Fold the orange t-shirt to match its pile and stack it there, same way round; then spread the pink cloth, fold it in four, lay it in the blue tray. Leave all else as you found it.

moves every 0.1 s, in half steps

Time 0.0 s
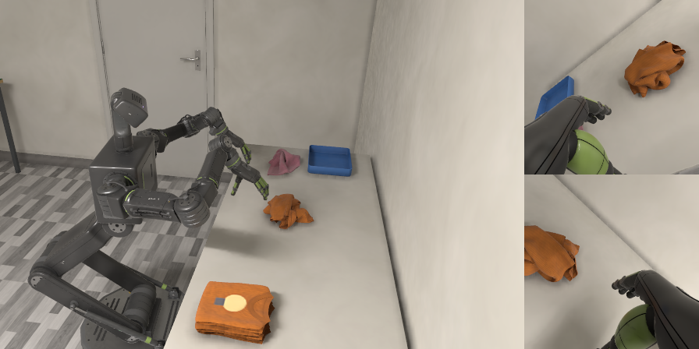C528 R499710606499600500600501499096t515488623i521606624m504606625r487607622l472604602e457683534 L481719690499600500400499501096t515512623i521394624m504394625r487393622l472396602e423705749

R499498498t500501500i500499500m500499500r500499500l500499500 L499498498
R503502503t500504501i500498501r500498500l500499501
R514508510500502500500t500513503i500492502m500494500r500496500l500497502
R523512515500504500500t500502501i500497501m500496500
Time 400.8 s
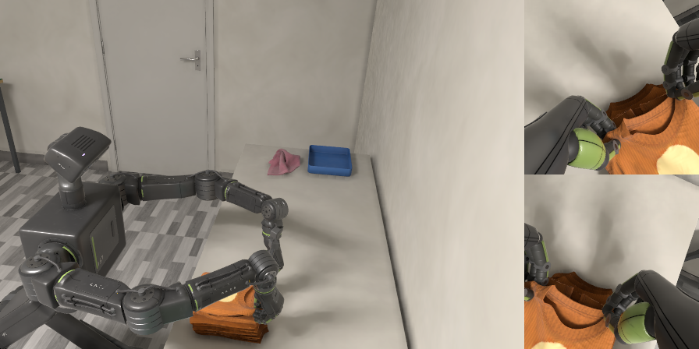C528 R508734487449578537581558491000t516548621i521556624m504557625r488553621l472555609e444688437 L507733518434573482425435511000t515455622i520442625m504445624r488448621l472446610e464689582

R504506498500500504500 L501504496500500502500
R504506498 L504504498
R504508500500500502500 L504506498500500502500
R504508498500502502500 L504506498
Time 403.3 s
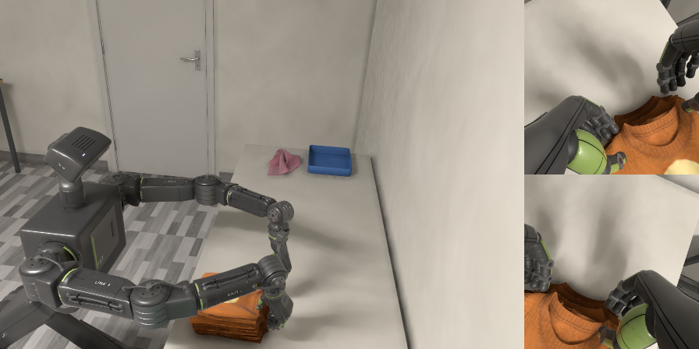C528 R515737486451579537582556491026t515527624i521567625m504568625r488568622l472570609e446689443 L514735516438576482422439512027t515474625i521432626m504433625r488432622l472430610e464689575

R516496498499502492500m500501500 L518496502499500488500t500501500m500499500
R516494498499502490500r500501500 L518496502499500488500i500499500
R514492498499500488500 L520494501498500486500t500501500e500490496
R514492498499500488500t500499500l500501500 L518494502498500486500m500499500
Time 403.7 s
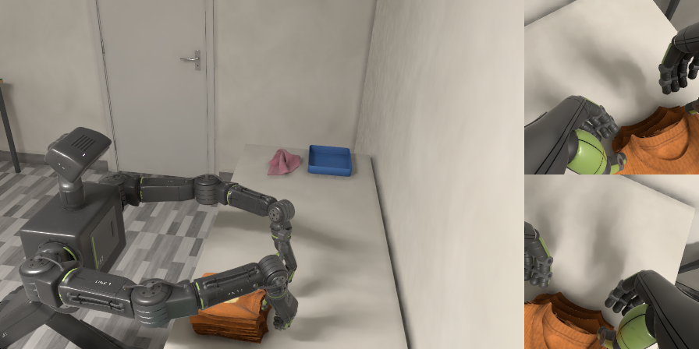C528 R519736485457583536586549490028t515525624i521569625m504569625r488569622l472571609e447689443 L520735516445582481416447513029t515475625i521431625m504431625r487431622l472429610e464688575

R512492497499500488500 L517494504498500486500
R508490497499500488500 L513494504496500486500
R502490498499500490500 L507494505496500486500
R500488498499500492500 L500492504497500488500
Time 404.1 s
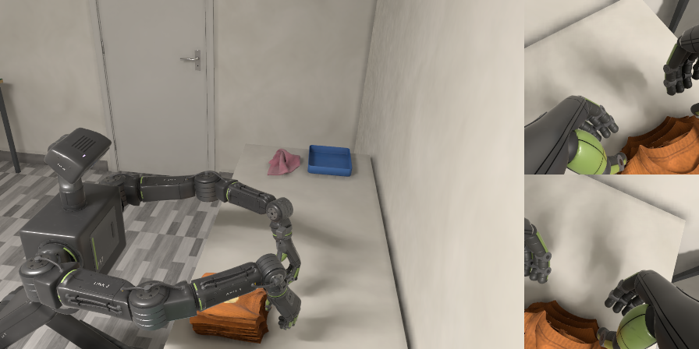C528 R522735484464586535590542489029t515525624i521569625m504569625r488570622l472572609e446689441 L523734517454586479411456514030t515475624i521431625m504430625r487431622l472429610e464688579

R498486496499500492500 L499490504497500492500
R498486496499500492500e492486487 L499488504497498492500
R497484494499500492500e492488487 L499484504497498492500
R497482494499500492500 L499482504497500492500
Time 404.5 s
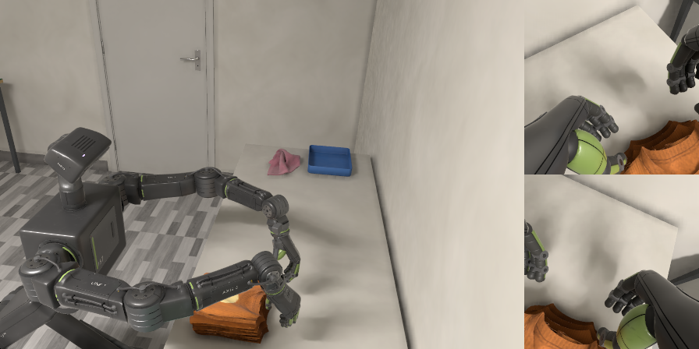C528 R522732483469589535592536489029t515525624i521569625m504569625r488570622l472572609e444687437 L524732518460589477409462514030t515475624i521431625m504430625r487431622l472429610e464686584

R495480495499500492500 L499482506499500492500
R496478497499500494500 L499478506499500492500
R497478494499500494500 L499478504497500492500
R498478496499500494500 L499478504497500492500
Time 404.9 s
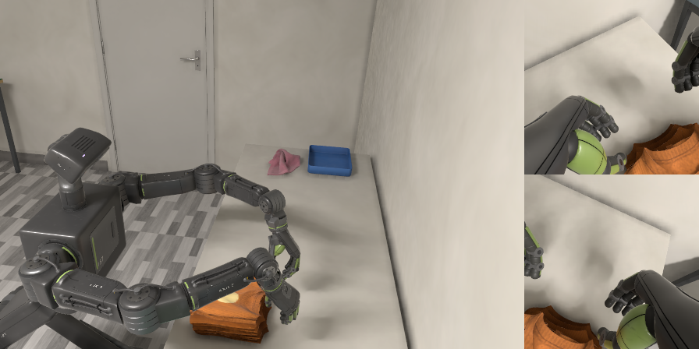C528 R522728482474590534594532489029t515525624i521569625m504569625r488570622l472572609e442685434 L524728518465590476406468514030t515475624i521431625m504430625r487431622l472429610e463685588

R497478494499500494500 L499480506497500494500
R497476494499500494500 L497478506497500494500
R497476494499500494500 L497478504499498494500
R496478497499500494500 L496478502499498494500
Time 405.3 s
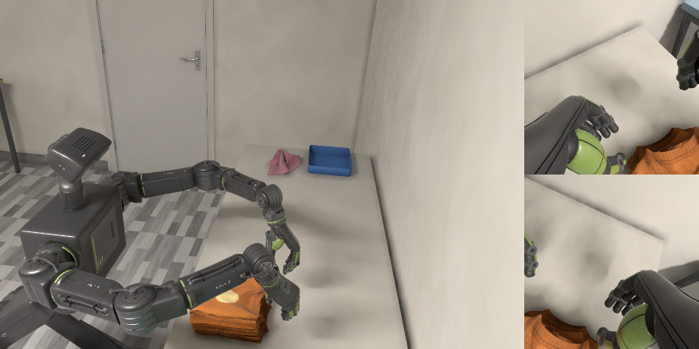C528 R522724481478592533596527489029t515525624i521569625m504569625r488570622l472572609e441683432 L525724519469592474405472514030t515475624i521431625m504430625r487431622l472429610e463683591

R496480497499500494500 L499480504497500494500
R498482496500500496500 L499482504
R498488498 L499490504500500498500
hold
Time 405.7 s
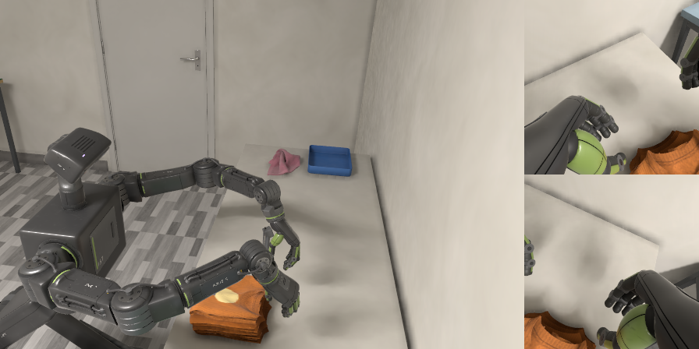C528 R522720480481592533596524489029t515525624i521569625m504569625r488570622l472572609e440682431 L525721520472592473404475515030t515475624i521431625m504430625r487431622l472429610e462682592

hold
hold
L496496500t504499500i500495500
Lt528486497i501477500m500488503r500494501l500499500
Lt547466485i503454493m499457502r498473502l497489499
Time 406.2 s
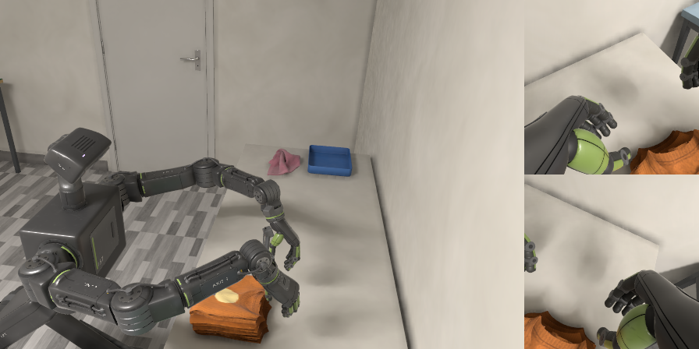C528 R522720480480592533596525489029t515525624i521569625m504569625r488570622l472572609e440682431 L525721520472592473404475514032t524472625i521423626m504428626r487429622l472428610e462682592

L498498500t546448469i505438476m500439492r497454496l493475495
Lt520441457i504455476m500439478r496443483l490460483
Lt493451462i502477483m501463480r497454476l492465481
Lt485472478i501492493m501484489l496479486
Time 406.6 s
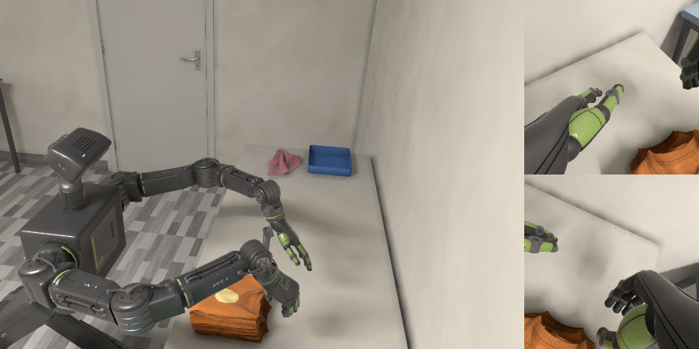C528 R522721480480592533596525489029t515525624i521569625m504569625r488570622l472572609e440682431 L525721520472592473404475514029t564402577i526361602m504354609r483362605l462385593e462682592

Li501494494m500491492r499489489l498490491
Lt495497499m500494493r500495495l499494494
R496496497500500498500 L494496503500502496500i500499499
R491492489500500496500 L489492509499506490500t499500501i500501500r500499499
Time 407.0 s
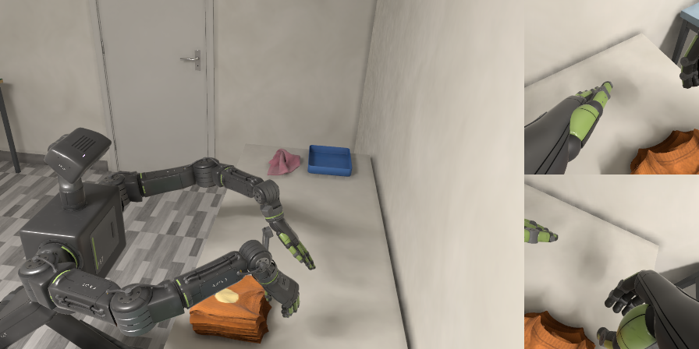C528 R522720479481593533596524489029t515525624i521569625m504569625r488570622l472572609e440682431 L524721520474593473404477516029t556396574i527358599m504347602r483355597l460377585e462682593

R486488482497500494500 L482490514500508486500i500500499
R483486480497500494500 L478490515500510484500i500498498
R483486480497500494500 L475492513500512484500
R483486478497500494500 L475492511500512482500e487494538
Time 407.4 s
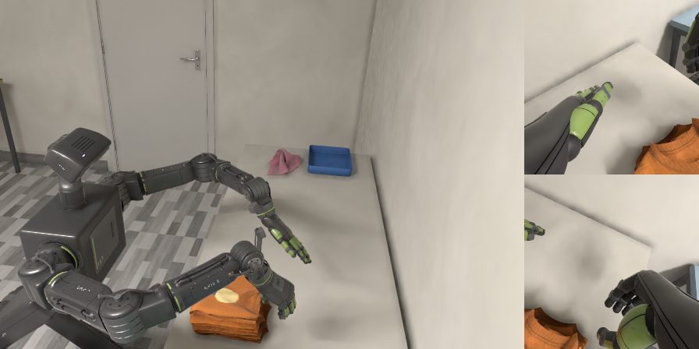C528 R519718475485594531597519488029t515525624i521569625m504569625r488570622l472572609e436681425 L520719523483595475403489524030t556396575i527356597m504347602r482355597l460377585e460682602

R483484478497500494500 L473492509500512482500
R481484476497498494500e481490476 L471494508500514480500
R479486476497498494500 L469496508500514480500
R477486479497500492500 L467496506500514480500
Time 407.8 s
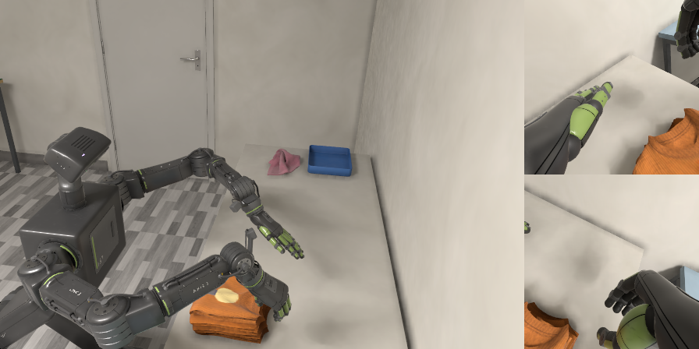C528 R515715469490595529598514489029t515525624i521569625m504569625r488570622l472572609e432679419 L514718525496597476406504533030t556396575i527356597m504347602r482355597l460377585e456681611

R475488481497500492500 L464498504499514478500
R475488481497500492500 L462498503499516476500
R476490483497500494500 L460500501499516478500
R474490485497500494500 L459500497498516480500
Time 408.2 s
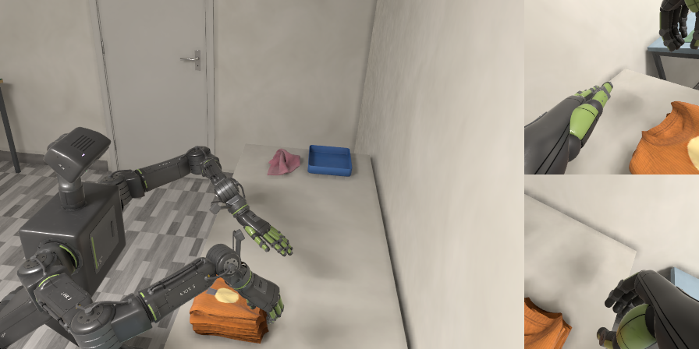C528 R510713465495596527599509488029t515525624i521569625m504569625r488570622l472572609e426679413 L507718525510596475413521544030t556396575i527356597m504347602r482355597l460377585e452684619

R470492486497500494500 L454504488496516480500
R468492484498500496500 L447508476494516481500
R468492484498500498500 L439514465494516483500
R466492486496498497500 L438518457496516482500
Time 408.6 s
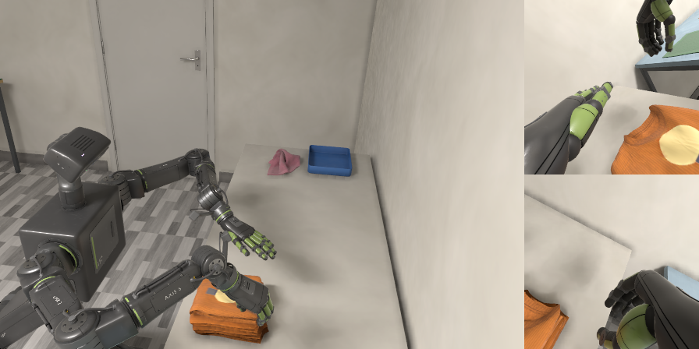C528 R505712462498597525599506488029t515525624i521569625m504569625r488570622l472572609e420680408 L497720520520593470421533552030t556396575i527356597m504347602r482355597l460377585e450688623

R466494486 L440522453496518482500
R466494488498500496500 L441526451494518483500e512530484
R469494492498500496500e474496483 L446528452494516483500
R469494494498500496500 L452530458496516482500
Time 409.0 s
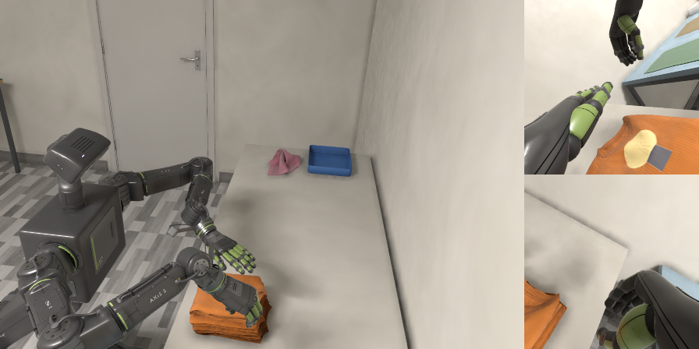C528 R497711459501597523599502488029t515525624i521569625m504569625r488570622l472572609e414680404 L484726508529588462436547561030t556396575i527356597m504347602r482355597l460377585e453695619

R473494495498500496500 L464530468496516482500
R477498497498500498500 L473532477494514485500
R480496500498500498500 L482532488494512487500
R484498502 L492534497497508492500
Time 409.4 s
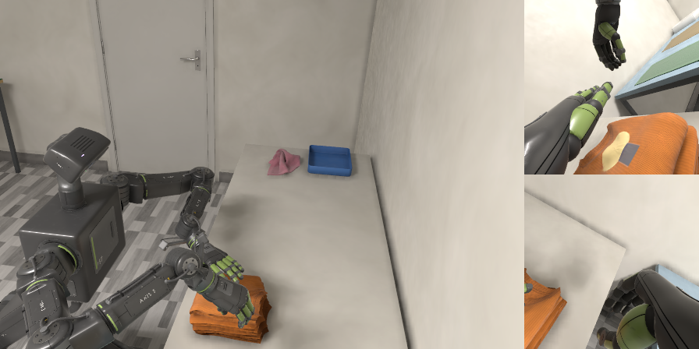C528 R492711458503598521599500488029t515525624i521569625m504569625r488570622l472572609e410680401 L479734503534583456448556565030t556396575i527356597m504347602r482355597l460377585e453704617

R486498502 L498536502500504496500
R488498501 L500540502
R490498501 L500542500
R492498501 L498540500
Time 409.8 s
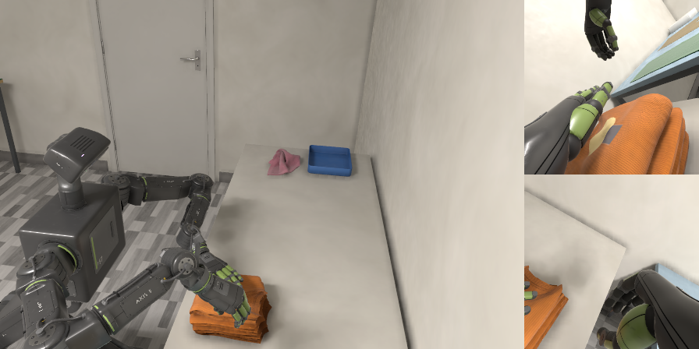C528 R491711458503598521599500488029t515525624i521569625m504569625r488570622l472572609e409680400 L479742503534583456449556565030t556396575i527356597m504347602r482355597l460377585e452712617

R494498503 L498528502e496518499
R496498502 L498512502e500502498
hold
hold
hold
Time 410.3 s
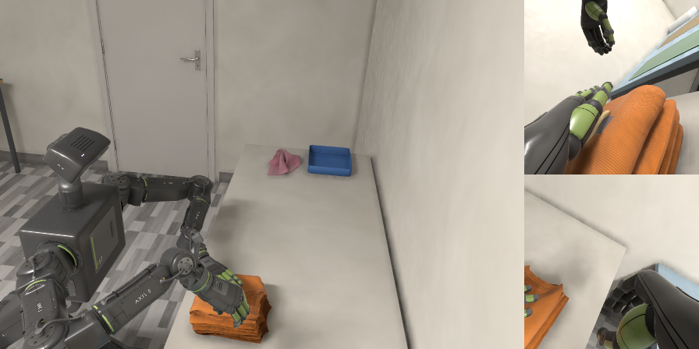C528 R490711458503598521599500488029t515525624i521569625m504569625r488570622l472572609e409680400 L479746503535583456449556565030t556396575i527356597m504347602r482355597l460377585e451714617

L500500502
L500502502
L498506502
L498508500
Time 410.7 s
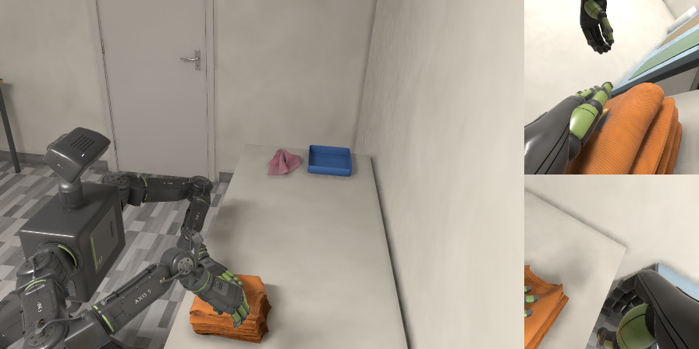C528 R490711458503598521599500488029t515525624i521569625m504569625r488570622l472572609e409680400 L479747503534583456449556565030t556396575i527356597m504347602r482355597l460377585e451715617

L498510500
L498510500
L500510502
L500508502500498500500
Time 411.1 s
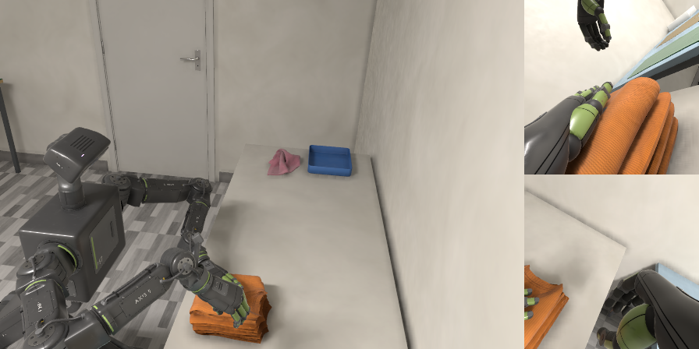C528 R490711458503598521599500488029t515525624i521569625m504569625r488570622l472572609e409680400 L479750503535583456449556565030t556396575i527356597m504347602r482355597l460377585e450717617

L498508502
L498510500
L498510500
L498510502
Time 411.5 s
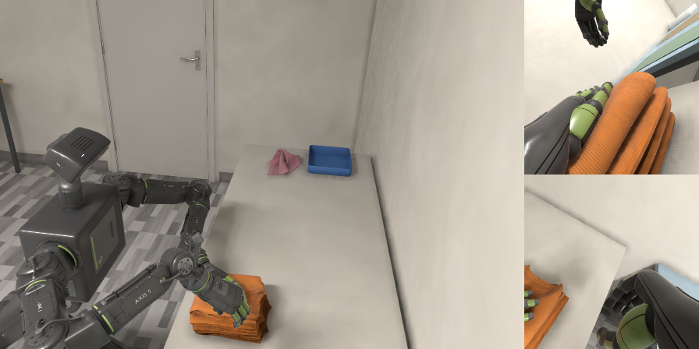C528 R490711458503598521599500488029t515525624i521569625m504569625r488570622l472572609e409680400 L479752503535583456448556565030t556396575i527356597m504347602r482355597l460377585e450719617

L498508502
L498508502
L498510500
L500510500
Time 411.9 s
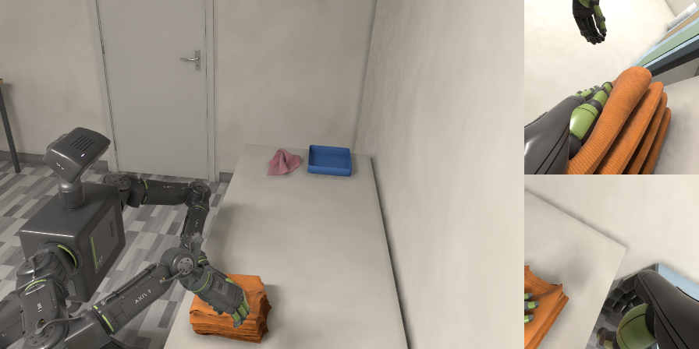C528 R490711458503598521599500488029t515525624i521569625m504569625r488570622l472572609e409680400 L479755503535583456448556565030t556396575i527356597m504347602r482355597l460377585e449721617

L500510502
L498510502
L498510502t500500499
L498510500
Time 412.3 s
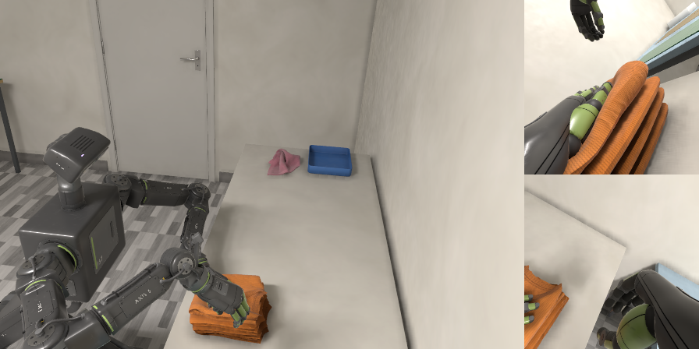C528 R490711458503598521599500488029t515525624i521569625m504569625r488570622l472572609e409680400 L479757503535583456448556565030t555396574i527356597m504347602r482355597l460377585e449722617

L498512500
L498514502
L498498502
hold
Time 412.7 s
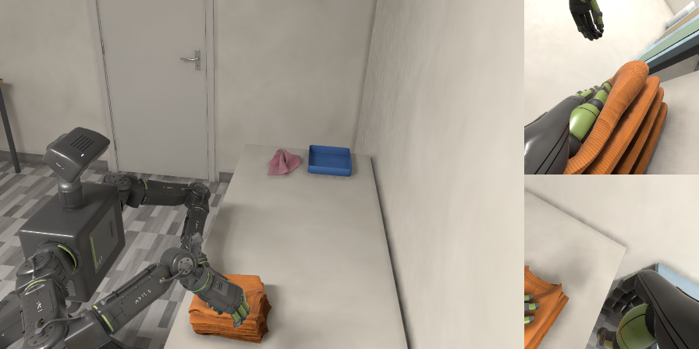C528 R490711458503598521599500488029t515525624i521569625m504569625r488570622l472572609e409680400 L479756504534584457448555565030t555396574i527356597m504347602r482355597l460377585e449722617

L500500500
Lt500500501
hold
hold
hold
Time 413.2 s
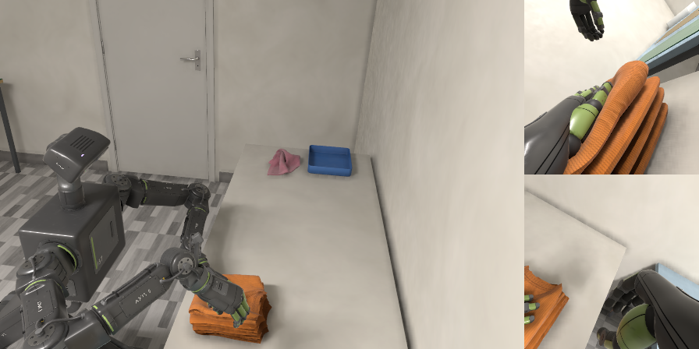C528 R490711458503598521599500488029t515525624i521569625m504569625r488570622l472572609e409680400 L479756503535583456448556565030t556396574i527356597m504347602r482355597l460377585e449722617

hold
L498504500
L498506500
L500506500
L500508502
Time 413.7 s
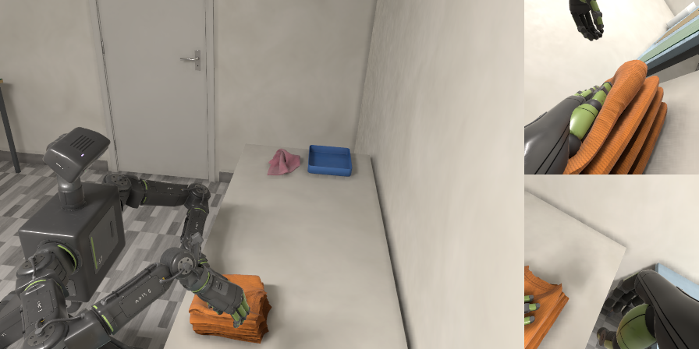C528 R490711458503598521599500488029t515525624i521569625m504569625r488570622l472572609e409680400 L479757503534583456448556565030t556396574i527356597m504347602r482355597l460377585e449723617

hold
L500508500
L500508500
hold
hold
L500510500
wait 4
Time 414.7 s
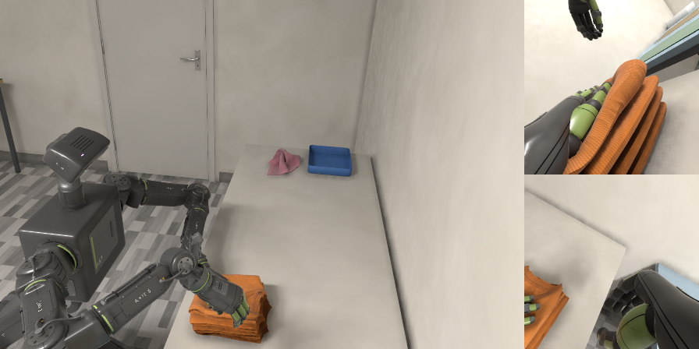C528 R490711458503598521599500488029t515525624i521569625m504569625r488570622l472572609e409680400 L479757503534583457448555565030t556396574i527356597m504347601r482355597l460377585e449722617

L500494502
L500478502
L500464500
L498454500
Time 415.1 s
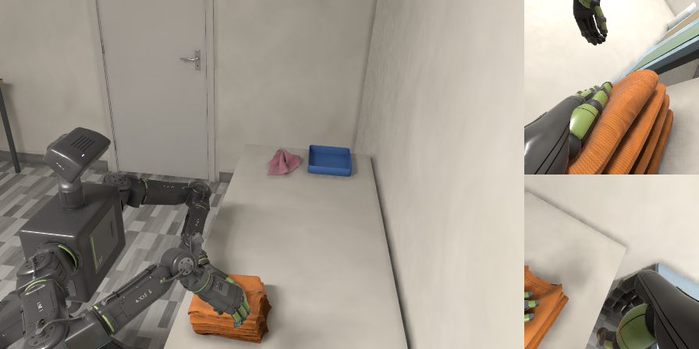C528 R490711458503598521599500488029t515525624i521569625m504569625r488570622l472572609e409680400 L479752503534583456448556565030t556396575i527356597m504347602r482355597l460377585e449720617

L499448506
L499448510
L502448514e505456511
L504450518
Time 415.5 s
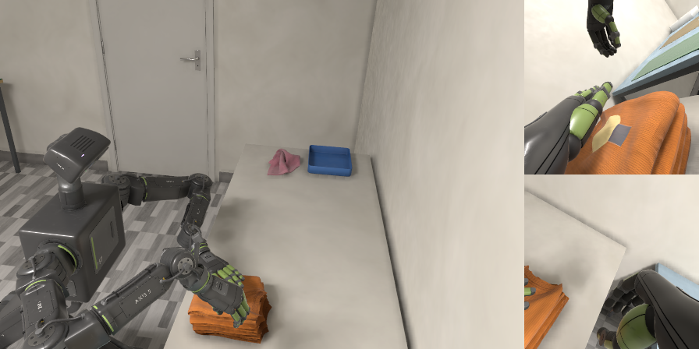C528 R490711458503598521599500488029t515525624i521569625m504569625r488570622l472572609e409680400 L480741505535583456448556565030t555396575i527356597m504347602r482355597l460377585e451713619

L504452520
L505456522
L505460522
L507468521
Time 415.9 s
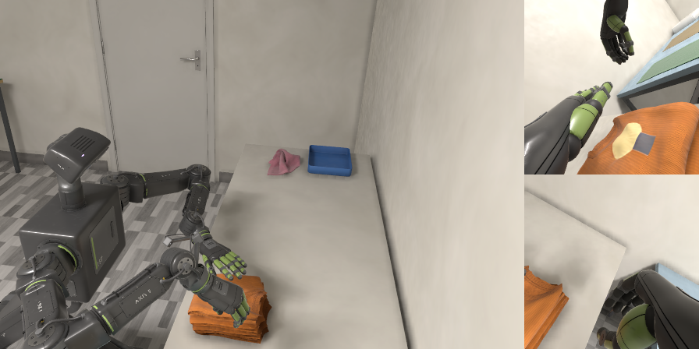C528 R490711458503598521599500488029t515525624i521569625m504569625r488570622l472572609e409680400 L481732510535583456448556565030t555396575i527356597m504347602r482355597l460377585e449705623

L504480514
hold
hold
hold
L506486513504492503500
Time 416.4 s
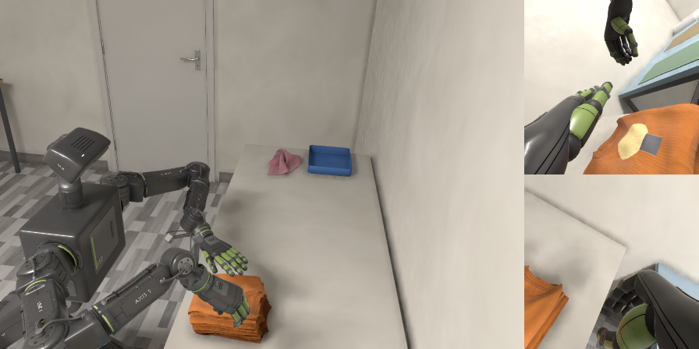C528 R490711458503598521599500488029t515525624i521569625m504569625r488570622l472572609e409680400 L482731511535583456448556565030t555396575i527356597m504347602r482355597l460377585e449703625

L516470528507484507500
L523462537509480511500e497448508
Re500498500 L525460541510478513500e495444507
L530458547512476513500
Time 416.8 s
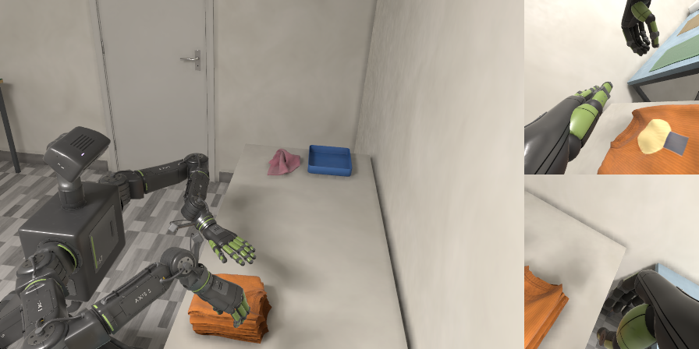C528 R490710458503598521599500488029t515525624i521569625m504569625r488570622l472572609e409680400 L486725517534587465437549561030t555396575i527356597m504347602r482355597l460377585e448693626

L535458552514474512500
L537456556512474515500
L539462558510474517500
L542464561504474518500
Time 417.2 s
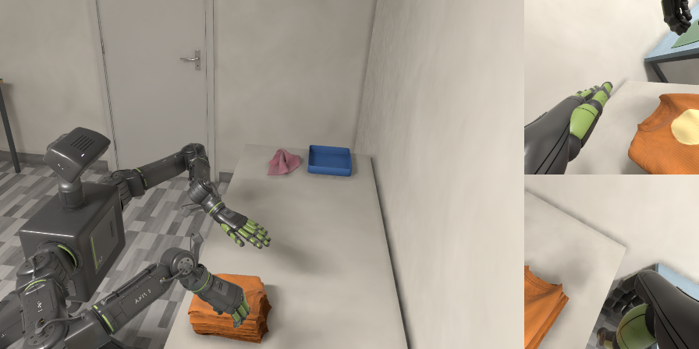C528 R490711458503598521599500488029t515525624i521569625m504569625r488570622l472572609e409680400 L495716531528594481420534549030t555396575i527356597m504347602r482355597l460377585e446684628

L542466563500476520500
L542468565499478520500e485478510
L544472565499478520500
L542476563498480518500
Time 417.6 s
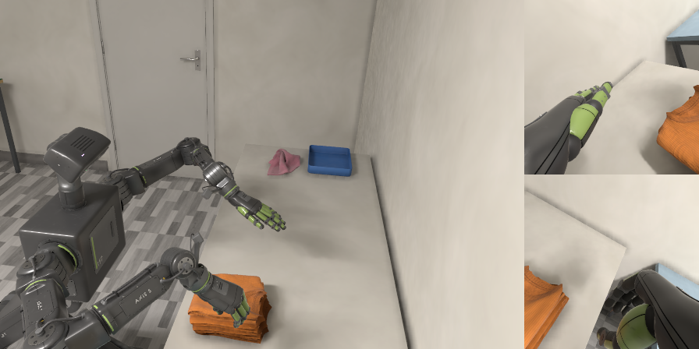C528 R490711458503598521599500488029t515525624i521569625m504569625r488570622l472572609e409680400 L504709545516597485408520534030t555396575i527356597m504347602r482355597l460377585e442680630

L539478558498482516500
L537482552498482514500
L530486545499486512500
L517490526501492506500
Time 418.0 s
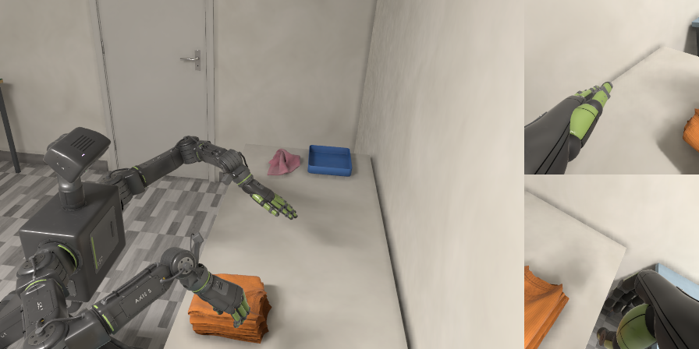C528 R490711458503598521599500488029t515525624i521569625m504569625r488570622l472572609e408680400 L512706557506599484403509522030t555396575i527356597m504347602r482355597l460377585e442679631

hold
hold
L496498499500500500500
hold
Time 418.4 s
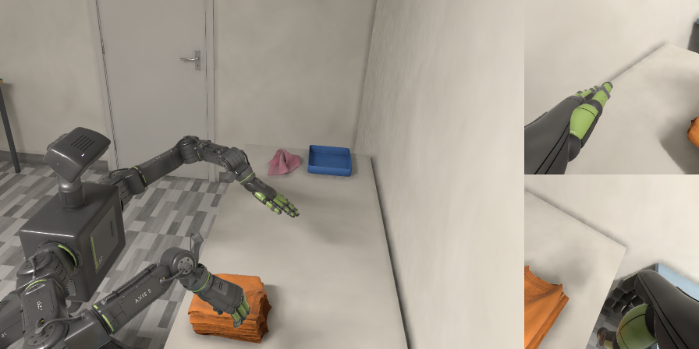C528 R490711458503598521599500488029t515525624i521569625m504569625r488570622l472572609e408680400 L513705558505599485402509520030t555396575i527356597m504347602r482355597l460377585e442679630

Li500499498
Lt511508504i499503504m500502503
Lt523533521i497515515m500513512r501506506l501501501
Lt514562538i496527522m500529520r502515513l503505506
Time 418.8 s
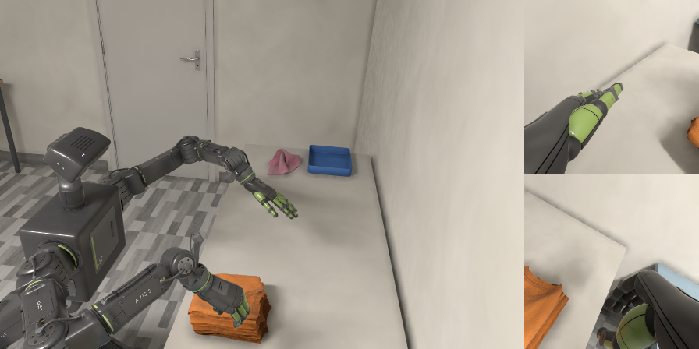C528 R490711458503598521599500488029t515525624i521569625m504569625r488570622l472572609e408680400 L513706558506599485402509520039t573414586i525366607m504355610r483359601l461378586e442679630

Lt479585545i496527519m500532517r504523517l507511512
Lt441585530i497519511m500531511r504530517l509512512
Lt450554512i499512506m500519505l508513510
Lt467529498m500511502r501513506
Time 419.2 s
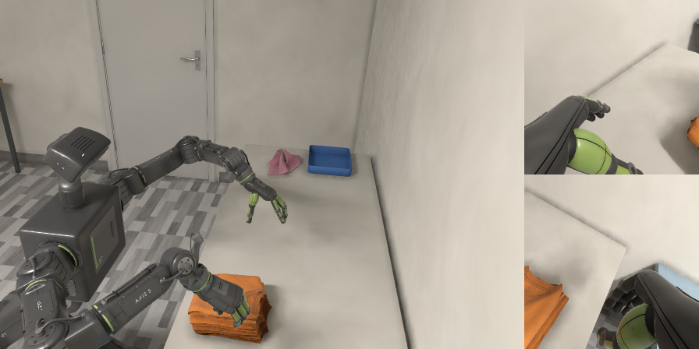C528 R490711458503598521599500488029t515525624i521569625m504569625r488570622l472572609e408680400 L513706558506599485402509520096t524505625i521392623m504391625r487390620l471394601e442679630

Lt487511497l502504503
hold
Lr500501500 B500502500
B500507500
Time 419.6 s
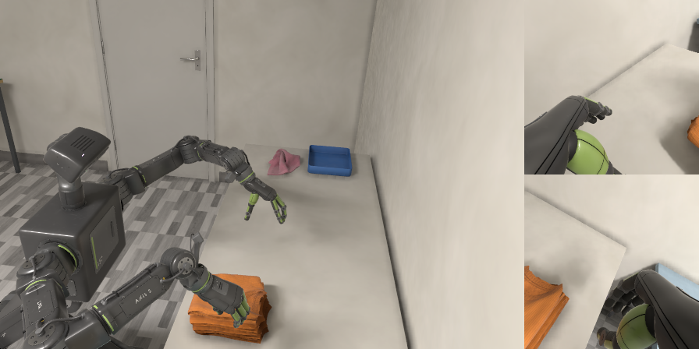C528 R490711458503598521599500488029t515525624i521569625m504569625r488570622l472572609e409680400 L513705558506599485402509520096t515512623i521396625m504394625r487393622l472396602e442679631

B500512500
B501516500
B501521500
B501526500
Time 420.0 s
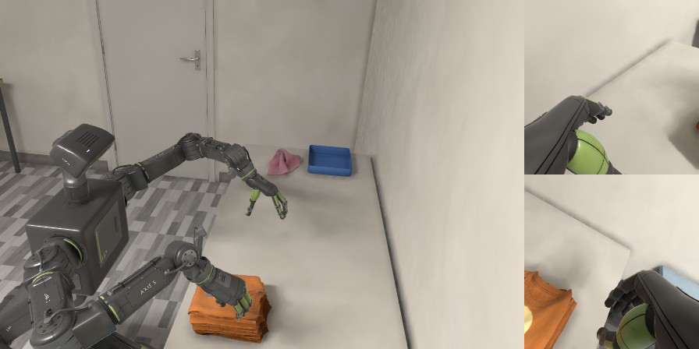C528 R491711465503598521599500488029t515525624i521569625m504569625r488570622l472572609e410680407 L514705564506599485402509520096t515513623i521396625m504394625r487393622l472396602e443679637

B501530500
B501534499
B502538499
B502542500
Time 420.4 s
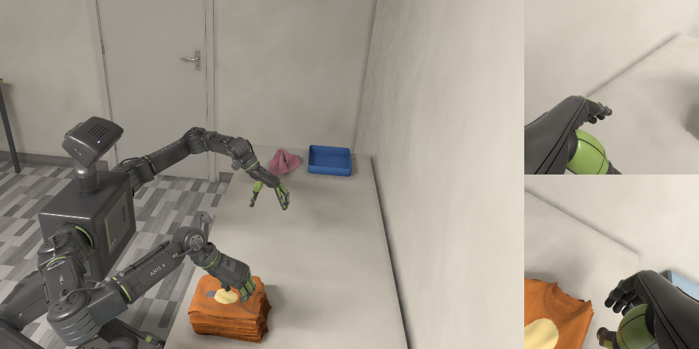C528 R493711479503598521599500488029t515525624i521569625m504569625r488570622l472572609e412680422 L516705579506599485403509521096t515513623i521396625m504394625r487393622l472396602e446679652

B502546500
B502549500
L499498504 B502552499
B502556499
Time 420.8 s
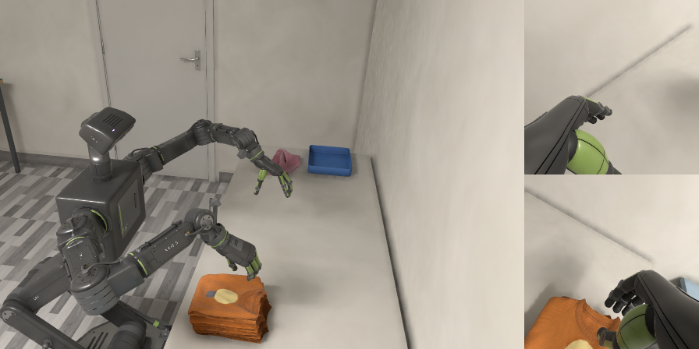C528 R497711501503598521599500488029t515525624i521569625m504569625r488570622l472572609e415680443 L520706600505599485403509521096t515513623i521396625m504394625r487393622l472396602e450679673

B502559499
B502561500
B502563500
B502566500
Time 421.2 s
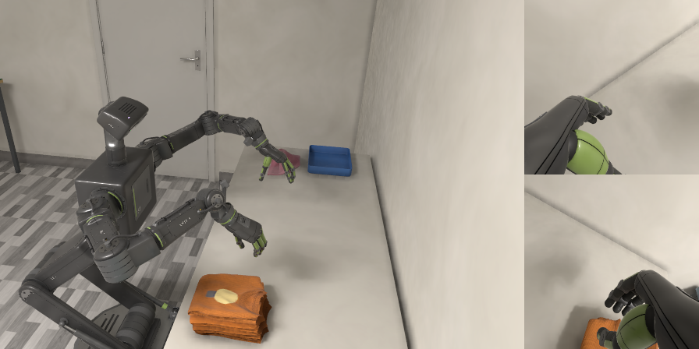C528 R502711531503598521599500488029t515525624i521569625m504569625r488570622l472572609e419680469 L525705630505599485403509521096t515513623i521396625m504394625r487393622l472396602e454679700

B503567499
B503569499
B503570499
B502570500
